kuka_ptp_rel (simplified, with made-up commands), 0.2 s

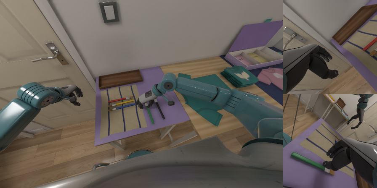R joints 48 44 -62 111 71 -59 -29, 400 -104 52, 1 0 -100, 14 99 0, 24, tips 15 27 124, 21 66 125, 4 66 126. L joints 37 49 -37 118 33 -78 44, 499 261 113, 0 0 -100, -100 2 0, 44, tips 15 -18 124, 21 -77 125, 4 -77 125. Torso joints 303. Base. Camera 140 -17 568, 56 -13 -82, -23 -97 0

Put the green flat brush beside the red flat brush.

R: PTP_REL {A1 0.16, A2 1.98, A3 -0.09, A4 -0.22, A5 5.72, A6 -1.60, A7 -9.29}
R: GRIP(23.6)
L: GRIP(44.8)
